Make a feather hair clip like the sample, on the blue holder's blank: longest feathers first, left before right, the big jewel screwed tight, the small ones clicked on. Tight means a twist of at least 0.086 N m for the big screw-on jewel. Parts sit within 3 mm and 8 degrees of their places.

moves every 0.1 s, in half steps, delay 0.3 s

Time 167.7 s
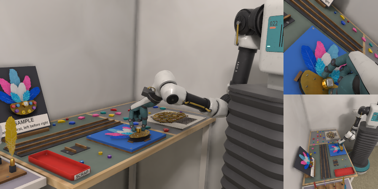C510 R499584525500600500419500558000t501537624i529559625m506545570r490541562l478541555e593561530

Rt511508498i494491496
Rt512509497i494491496
Rt512510496i494490496
Rt511511496i494489496
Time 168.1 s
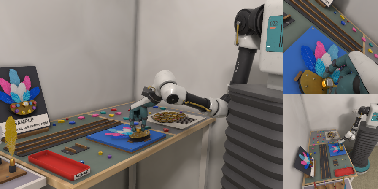C510 R499584525500600500419500558004t504534625i526561626m506545570r490541562l478541555e593561530

Rt510513496
Rt509514496
Rt503500499i498501500
Rt501497499i498504500
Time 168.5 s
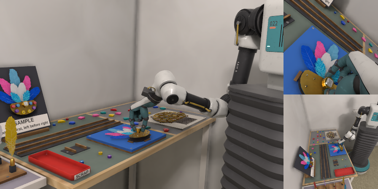C510 R499584525500600500419500558009t511530625i517564626m506545570r490541562l478541555e594561530

Rt501496500i499505500
Rt497497500i503503500
Rt490500500i509500500
Rt485505500i513495500
